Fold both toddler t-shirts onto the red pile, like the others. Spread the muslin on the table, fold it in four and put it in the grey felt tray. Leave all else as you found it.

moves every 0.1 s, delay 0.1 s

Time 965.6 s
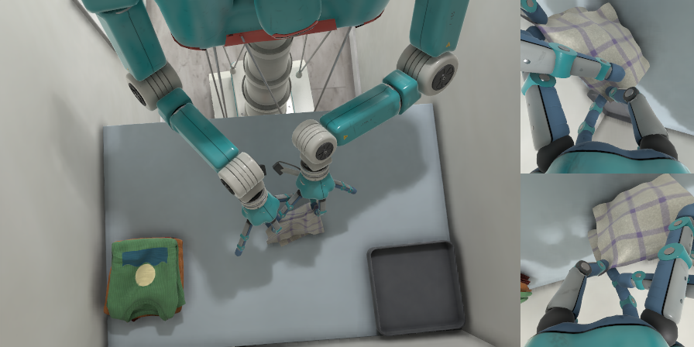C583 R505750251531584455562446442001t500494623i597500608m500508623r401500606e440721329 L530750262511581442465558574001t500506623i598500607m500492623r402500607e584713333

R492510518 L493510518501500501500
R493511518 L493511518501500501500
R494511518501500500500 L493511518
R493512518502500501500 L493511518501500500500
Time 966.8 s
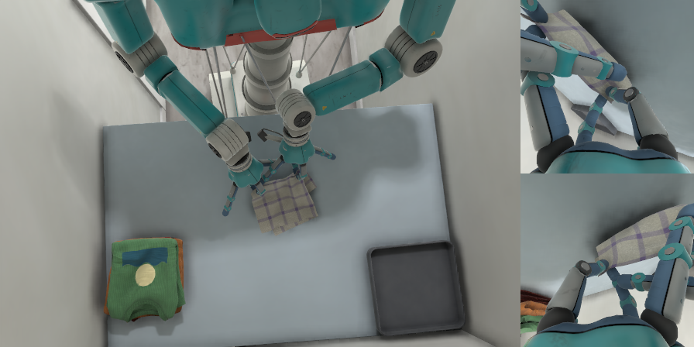C583 R496766273529587459563451440001t500494623i597500607m500508623r401500606e431725347 L522766283509584447464552577001t500506623i599500606m500492623r402500607e581719346

R493511518 L493511517502500501500
R493511518501499501500 L493511517
R493511518502499500500 L494510517501500501500
R493510516502500500500 L494509517502500501500
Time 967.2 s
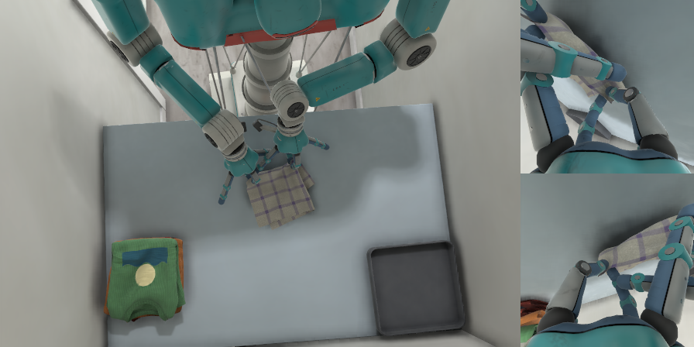C583 R493772281528588461564453439001t500494623i598500607m500508623r401500606e427725355 L518772292508586449463550578001t500506623i599500606m500492623r402500607e578722352

R494508515 L494508515
R496505511501500501500 L495506511i499500500e498501503
R497504507 L497504507
R498502503 L499502503501500500500
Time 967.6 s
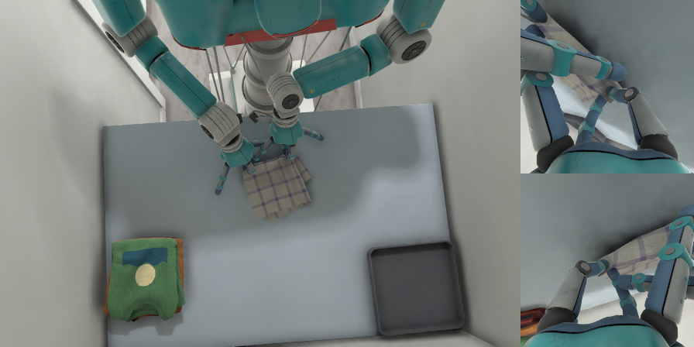C583 R490776287527589463564455438001t500494623i598500607m500508623r401500606e425725359 L516776298508586450463549579001t500506623i598500607m500492623r402500607e577722354

Li503500497
hold
hold
Li502500498
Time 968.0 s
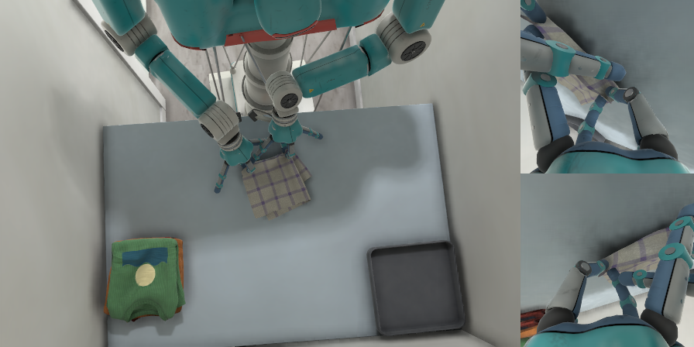C583 R490776287527589463564455438001t500494623i598500607m500508623r401500606e425725359 L516776298508587451463548579001t500506623i598500607m500492623r402500607e577722354

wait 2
L500498500
hold
L500499500
R500499500
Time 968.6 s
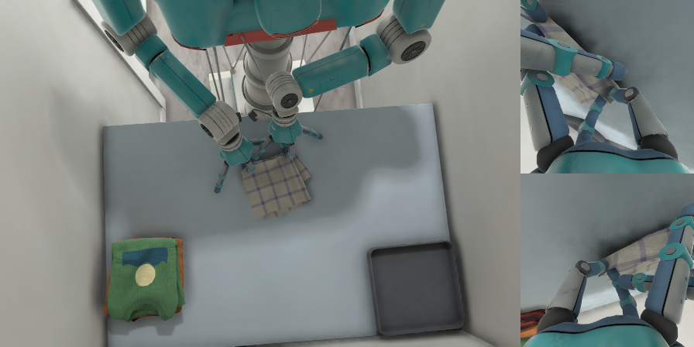C583 R490776287527589463564455438001t500494623i598500607m500508623r401500606e425725359 L516776298508587451463548579001t500506623i599500606m500492623r402500607e577722354

hold
R500499501 L499499501
R499499503 L499499502
R498499505 L498499505500501500500
R498499506500501500500i502500498 L498499506
R498499507 L498500507
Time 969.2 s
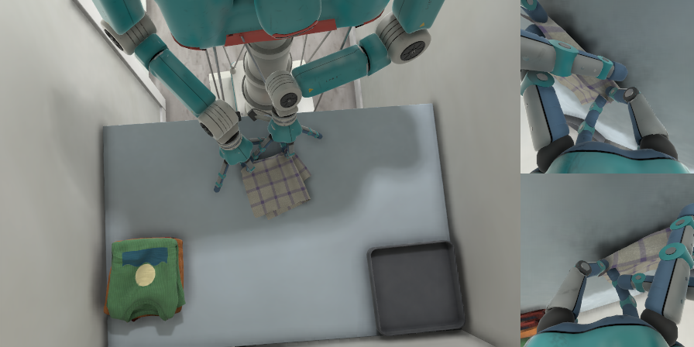C583 R489776289527589463564455438001t500494623i598500607m500508623r401500606e424725361 L515776299507587451463548580001t500506623i599500606m500492623r402500607e577723355

R498499508501501500500 L497500508
R497499508i500500499 L496499508501501501500
R497499508 L496499508
R497499508 L497500507
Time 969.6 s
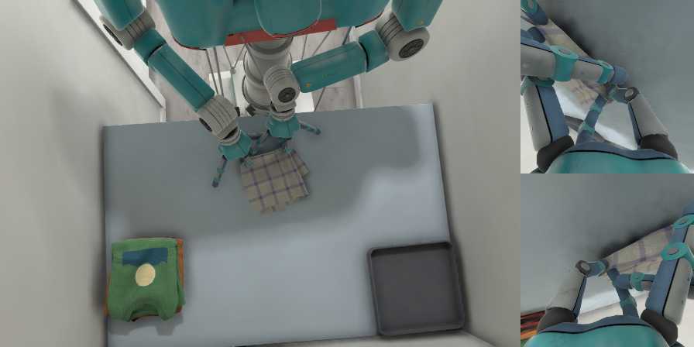C583 R489776291526589464563456437001t500494623i599500606m500508623r401500606e424724363 L514776302506587451464547580001t500506623i599500606m500492623r402500607e577723356

R498499507i503500497 L497499506
R498499505501501500500 L499499505
R499499503 L499499503
R500498502500500500500i502500498
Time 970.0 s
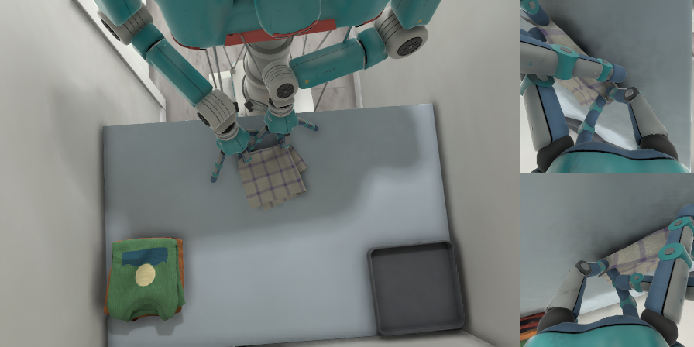C583 R487777294526590464563456436001t500494623i598500607m500508623r401500606e423724366 L513777304506587452464547580001t500506623i599500606m500492623r402500607e576723358

hold
R500499500 L500499501
hold
hold
hold
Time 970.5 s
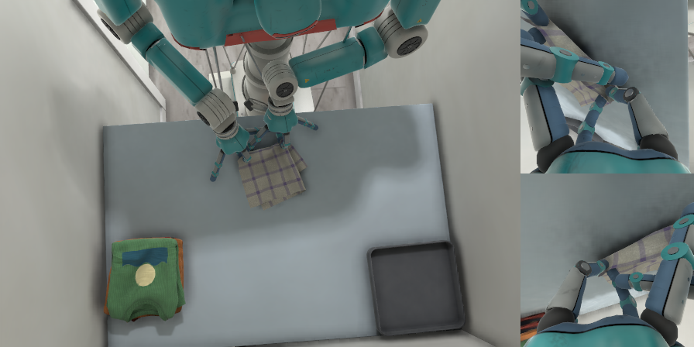C583 R487776295526590464563456436001t500494623i599500606m500508623r401500606e423724366 L513777305506587452464547580001t500506623i599500606m500492623r402500607e576723358

Lt500516501m500491500
hold
hold
Lt500506500m500490501
hold
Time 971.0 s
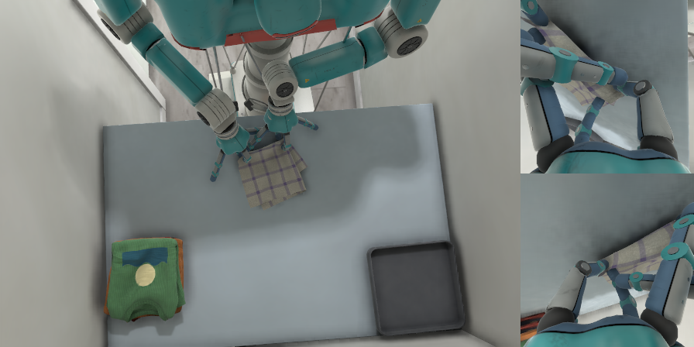C583 R487776295526590464563456436001t500494623i599500606m500508623r401500606e423724366 L513777305506587452464547580025t500521624i599500606m500483623r402500607e576723358

hold
Lm500498500
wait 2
L503499502
L506499504
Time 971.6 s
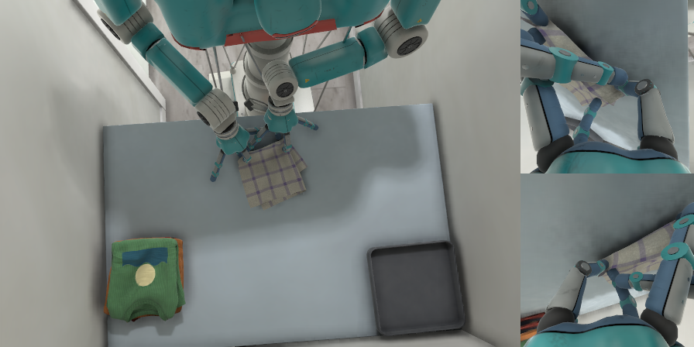C583 R487776295526590464563456436001t500494623i599500606m500508623r401500606e423724366 L513777305506587452464547580030t500522623i599500606m500479623r402500607e577723358

L510499506
L512498507
L514498506501501500500
L515497504502501499500e516498500
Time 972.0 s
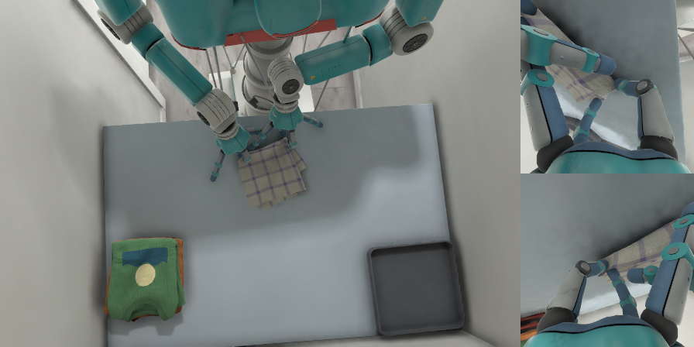C583 R487776295526590464563456436001t500494623i599500606m500508623r401500606e423724366 L517776307506587452464547580030t500522623i599500606m500479623r402500607e582724360

L515494502503502498500
L514490500505502497500
L512486500505502497500
L510485499504502497500
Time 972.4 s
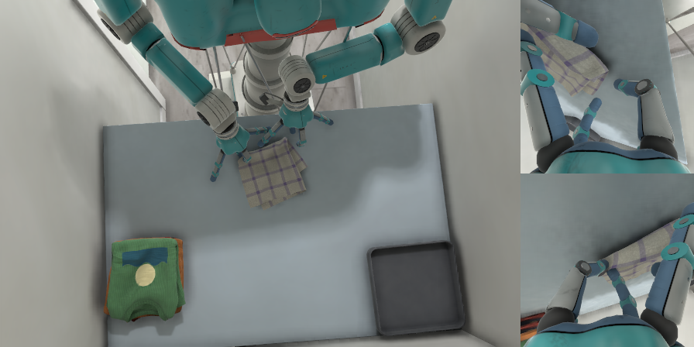C583 R487776295526590464563456436001t500494623i599500606m500508623r401500606e423724366 L524774308507590457467543584030t500522623i599500606m500479623r402500607e587723359

L507488499504502498500
L504491499
L502494500501501499500
hold
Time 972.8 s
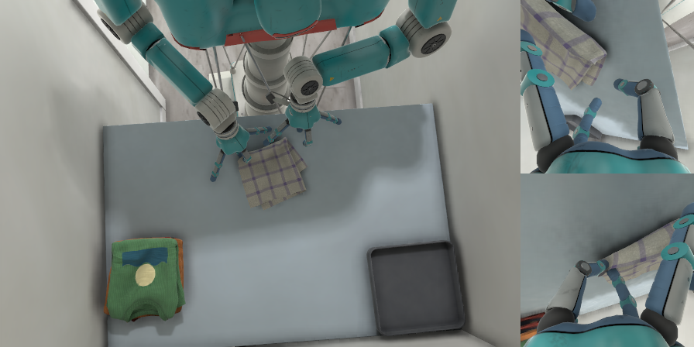C583 R487776295526590464563456436001t500494623i599500606m500508623r401500606e423724366 L526769308508591460471540587030t500522623i599500606m500479623r402500607e588722357

L500499501500500500500
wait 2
L500499500
Rt500485500m500509500
hold
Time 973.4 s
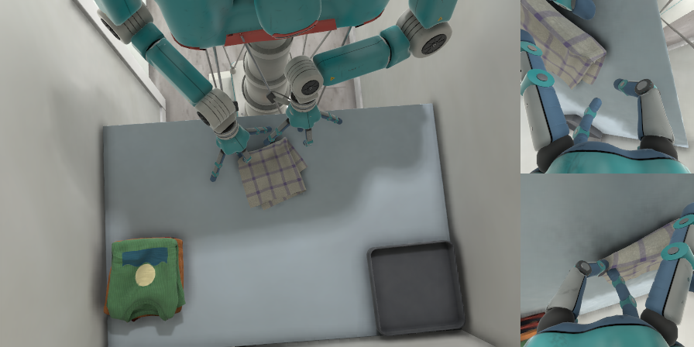C583 R487776295526590464563456436003t500492623i599500606m500508622r401500606e423724366 L526769308508591460471540587030t500522623i599500606m500479623r402500607e588722357

hold
Rt500494500i499500500m500509501
hold
Ri500500499
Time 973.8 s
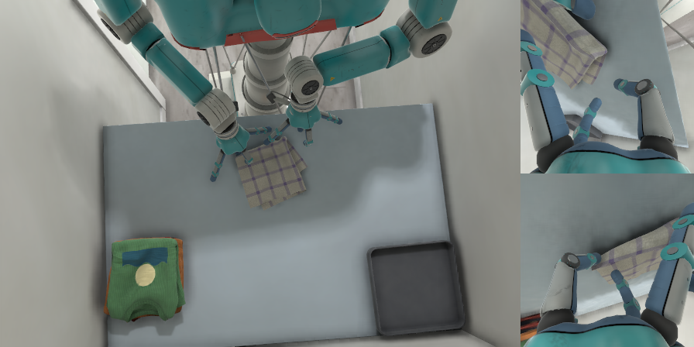C583 R487776295526590464563456436027t500479623i597500608m500519623r401500606e423724366 L526769308508591460471540587030t500522623i599500606m500479623r402500607e588722357

Ri503500497
hold
Rm500501500
Ri502500498
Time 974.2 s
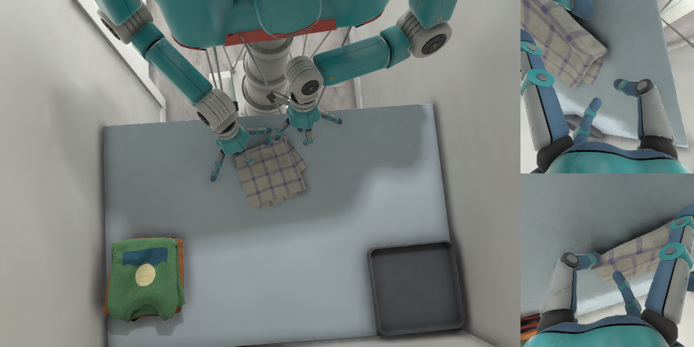C583 R487776295526590464563456436029t500479623i599500606m500521623r401500606e423724366 L526769308508591460471540587030t500522623i599500606m500479623r402500607e588722357

hold
hold
R499493503 L500497500t500508500i498500502m500492500r502500502
R497487505 L500495500t500512500m500488500
R493481507 L500492499
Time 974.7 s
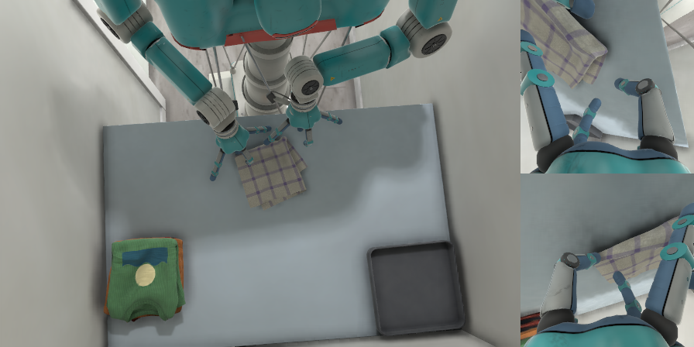C583 R487775295526590464563456436029t500479623i599500606m500522623r401500606e422724366 L526769308508591460471540587036t500525623i598500607m500476623r402500607e588722357

R489477508 L500490499
R483478504500502501500 L497489498502499501500
R478481498500503501500e492497507 L492489496505499502500
R471485493500504502500e488497504 L485489494506499503500m500499500e487499488
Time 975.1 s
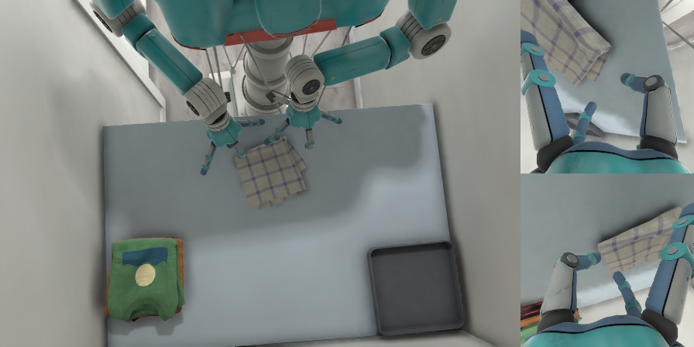C583 R481766297525590464562456435029t500479623i599500606m500522623r401500606e419723369 L526765307508592463470538587053t500534623i597500608m500467623r404500608e588722357

R467489490500505502500 L480490494506499504500
R467493487500506502500 L478493494506499504500
R471496486500506502500 L479497495506499503500
R474498483500506502500 L481498495504499502500
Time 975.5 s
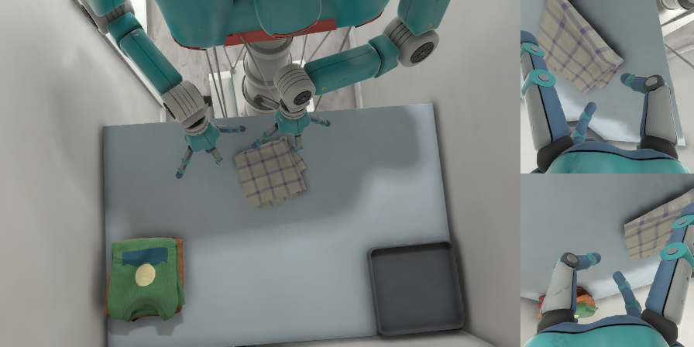C583 R466762292519591462558458430029t500479623i599500606m500522623r401500606e412721369 L516762304503596472467527590054t500534623i597500608m500466623r404500608e579721351

R476499479499507503500 L481499495503499502500
R478500474499507503500 L481500495503499502500
R479501471499506502500 L481501496504500502500
R482501471499506502500 L482501497503500502500
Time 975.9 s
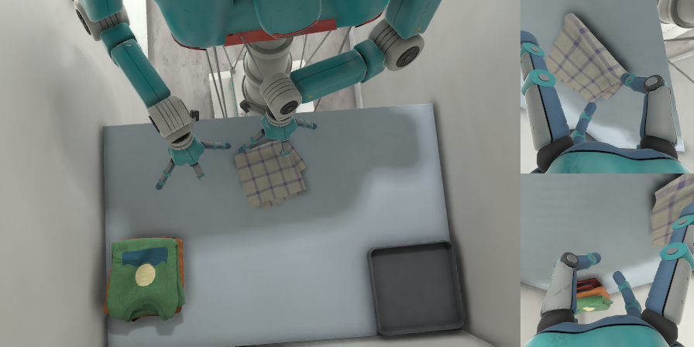C583 R457762283513591460553460425029t500479623i599500606m500522623r401500606e411721365 L509762303500597477465522591054t500534623i597500608m500466623r404500608e572721349

R485501473499506502500 L483502497502500502500
R490501478500504502500 L487502498502500501500
R494500485500503501500 L492501498
R497499492 L496500499
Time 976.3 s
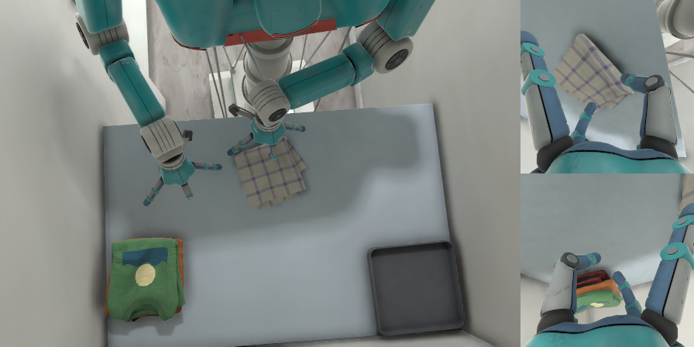C583 R451763271507591459548460421029t500479623i599500606m500522623r401500606e411722356 L502763301499598481465518592054t500534623i597500608m500466623r404500608e565720347

hold
hold
hold
hold
L501501501501499500500
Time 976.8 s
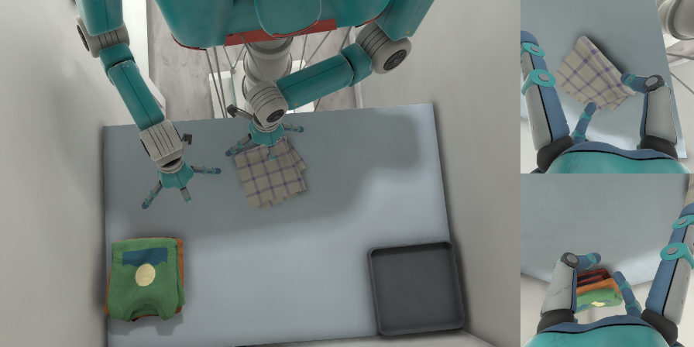C583 R451763270507591458547460421029t500479623i599500606m500522623r401500606e411722355 L501764301499598480465518592054t500534623i597500608m500466623r404500608e565719347

L501503501
L500504500501500500500
L500505500501500500500e501499497
L500505500501500500500
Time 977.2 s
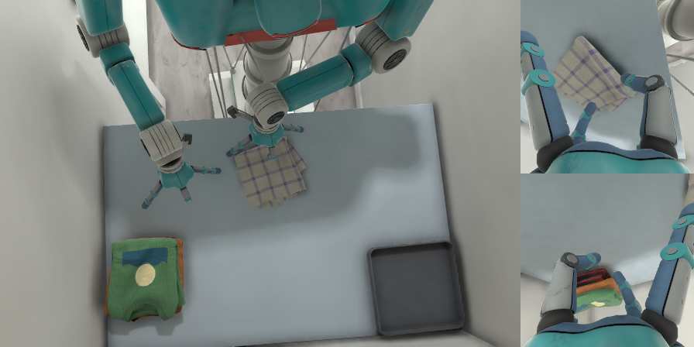C583 R451763271507591458547460421029t500479623i599500606m500522623r401500606e411722355 L502766301499598482464516592054t500534623i597500608m500466623r404500608e565719347

L501505500501500499500
L501504501502500499500
L501504501
L500505500501500500500
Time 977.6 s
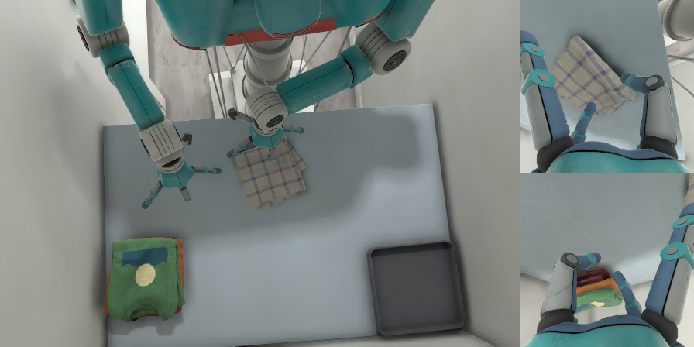C583 R451763271507591458547460421029t500479623i599500606m500522623r401500606e411722356 L502768301500599484464515592054t500534623i597500608m500466623r404500608e565719346

L500505500501500500500
L500504501501499500500
L500504501501499500500
L500504500501500500500
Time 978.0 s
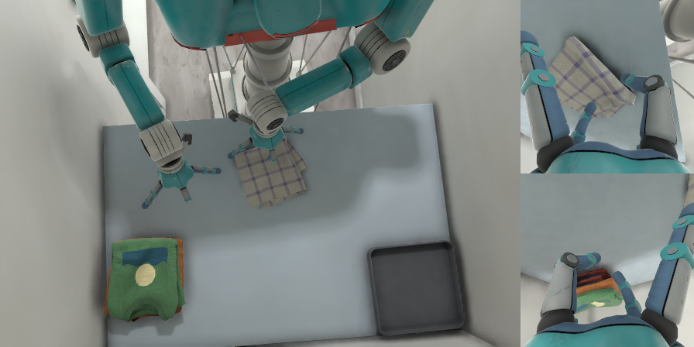C583 R451763270507591458547460421029t500479623i599500606m500522623r401500606e411722356 L502771301500599486463513592054t500534623i597500608m500466623r404500608e564719347

L500505500
L500505500501500499500
L500504501
L500504500e501499497
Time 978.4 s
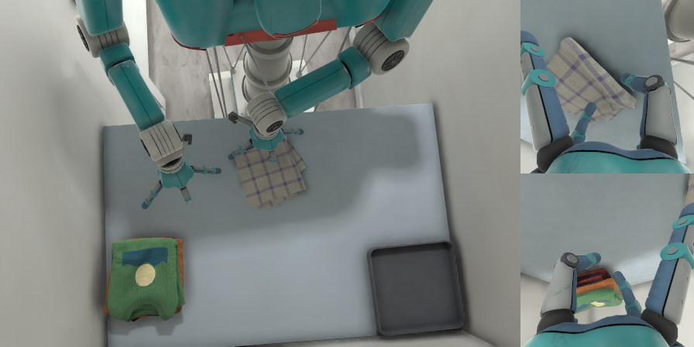C583 R451763270507591458547460421029t500479623i599500606m500522623r401500606e411722355 L502773301501599487464512592054t500534623i597500608m500466623r404500608e563719346

L500505500e503499495
L500505500e502498496
L500504500e501499497
L500504500e501499497
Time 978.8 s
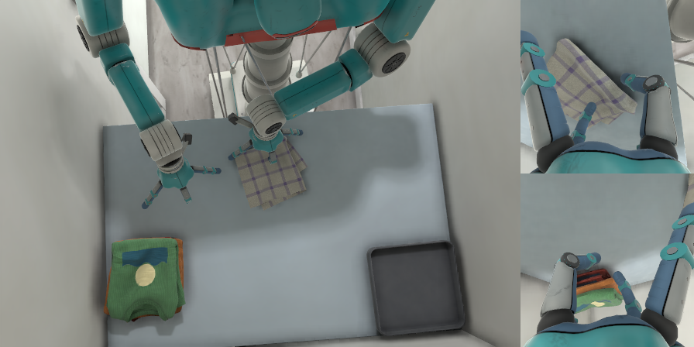C583 R451763270507591458547460421029t500479623i599500606m500522623r401500606e411722355 L502776301501599487464512592054t500534623i597500608m500466623r404500608e564718345

L501505501e501499498
L501505500e501499498
L500505500
L500504500
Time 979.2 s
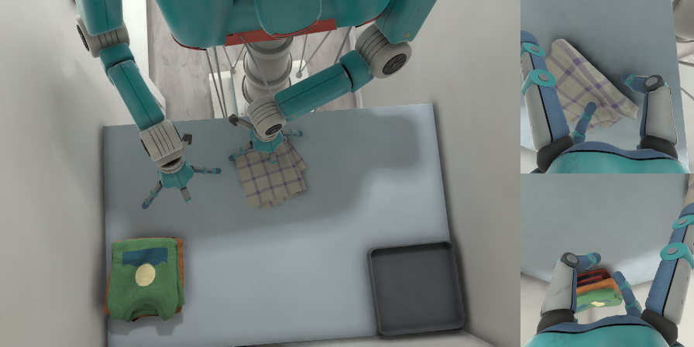C583 R451763270507591458547460421029t500479623i599500606m500522623r401500606e411722355 L502778301501599487464512592054t500534623i597500608m500466623r404500608e564718344

L499502500
L500501501
hold
hold
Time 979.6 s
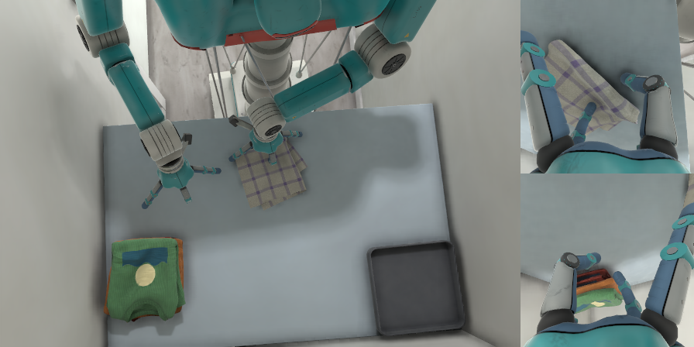C583 R451763270507591458547460421029t500479623i599500606m500522623r401500606e411722355 L502779301501599487464512592054t500534623i597500608m500466623r404500608e564718344

Lt500496500i502500498m500504500r498500498
Lt500483500m500510501
Lm500510501
Lm500511501
Lm500510499
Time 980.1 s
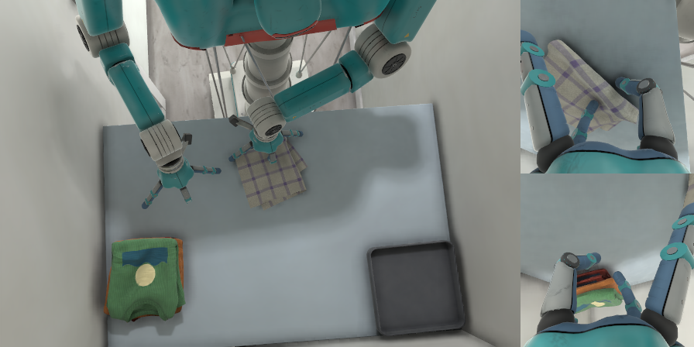C583 R451763270507591458547460421029t500479623i599500606m500522623r401500606e411722355 L502779301501599487464512592032t500519624i598500607m500474624r402500607e564718344

Li501500498m500508499
hold
Li502500498
Li503500496
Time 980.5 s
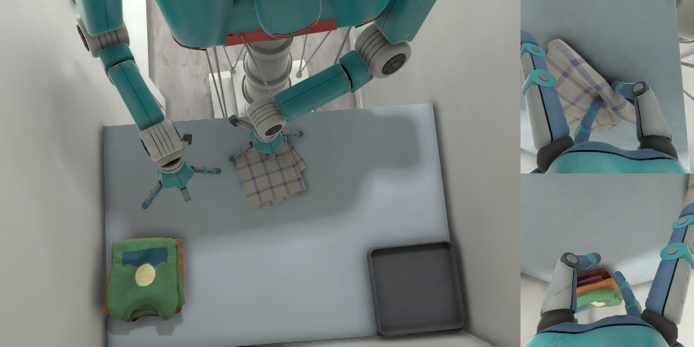C583 R451763270507591458547460421029t500479623i599500606m500522623r401500606e411722355 L502779301501599487464512592021t500517623i597500608m500483623r402500607e564718344

hold
Li502500498
Li503500497
Lt500492500m500508500
Lt500485497i502500498m500512498
Lm500512497
Lm500510496
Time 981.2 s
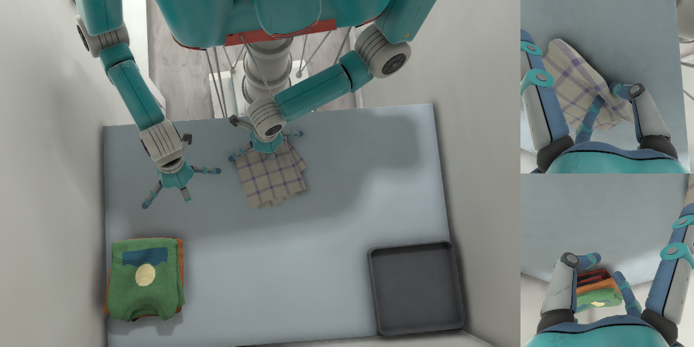C583 R451763270507591458547460421029t500479623i599500606m500522623r401500606e411722355 L502779301501599487464512592004t500507622i599500606m500490623r402500607e564718344

hold
hold
Li499500500
hold
hold
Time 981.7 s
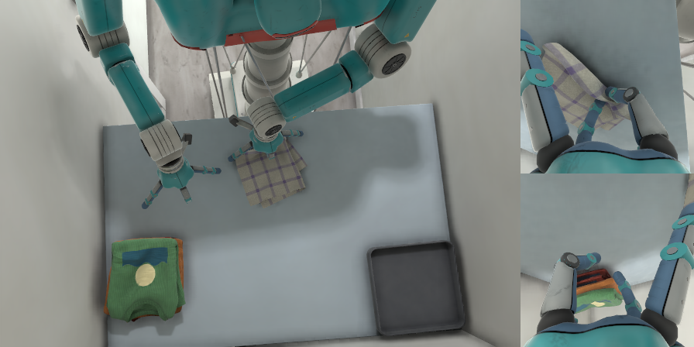C583 R451763270507591458547460421029t500479623i599500606m500522623r401500606e411722355 L502779301501599487464512592001t500505622i599500606m500491623r402500607e564718344

Li503500497
hold
hold
L500495500i502500498
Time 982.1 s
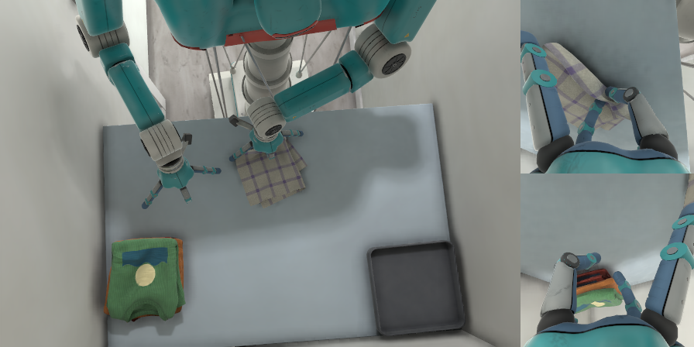C583 R451763270507591458547460421029t500479623i599500606m500522623r401500606e411722355 L502779301501599487464512592001t500505622i598500607m500491623r402500607e564718344

L500490499499500499500
L501484498498500498500
L501480497497500498500
L502477495496500497500
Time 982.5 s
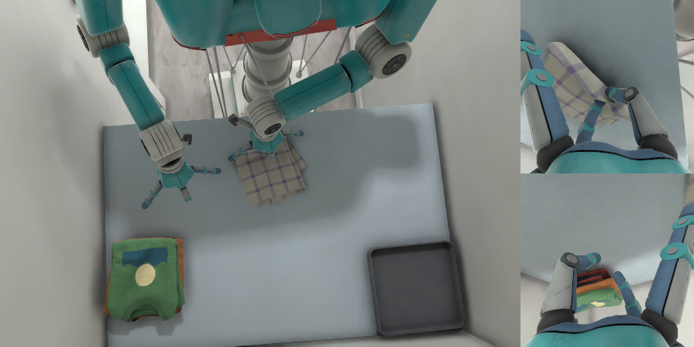C583 R451763270507591458547460421029t500479623i599500606m500522623r401500606e411722355 L502775301502599485464514592001t500505622i599500606m500491623r402500607e565718343

L503475493496500497500
L503475492495500497500
L504476490493500497500
L505477488492500496500
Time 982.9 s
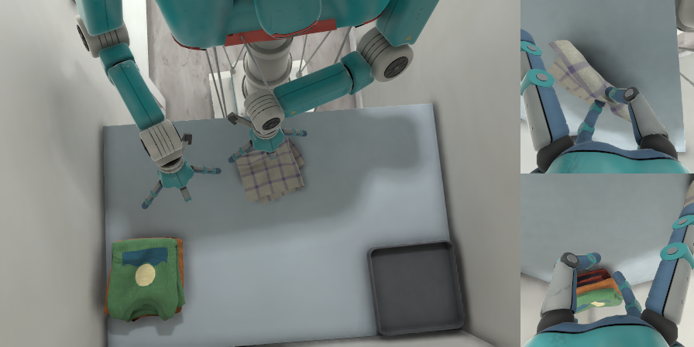C583 R451763270507591458547460421029t500479623i599500606m500522623r401500606e411722355 L504766298506598480465521591001t500505622i599500606m500491623r402500607e565717341

L506477487492500497500e504494488
L506478486493500497500
L507479485493500497500
L508481485492500497500
